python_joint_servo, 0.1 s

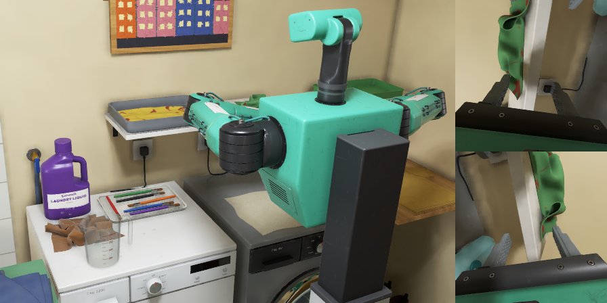R joints 82 67 -100 112 -5 -39 6, 705 -349 307, 96 11 -26, 26 2 96, 72. L joints 86 -9 -106 77 10 -76 12, 703 -220 308, 96 -14 -25, -24 5 -97, 72. Torso joints 784. Base. Camera -997 898 991, 80 -46 -38, -48 -88 5
right.servo_j([1.429, 1.174, -1.753, 1.952, -0.087, -0.672, 0.111])
right.gripper.move(0.072)
left.servo_j([1.501, -0.162, -1.846, 1.347, 0.183, -1.322, 0.215])
left.gripper.move(0.072)
torso.move(0.784)
base.move(0.000, 0.000, 0.000)

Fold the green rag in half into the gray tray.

right.servo_j([1.435, 1.157, -1.751, 1.929, -0.074, -0.666, 0.104])
left.servo_j([1.515, -0.169, -1.858, 1.321, 0.198, -1.295, 0.222])
torso.move(0.782)
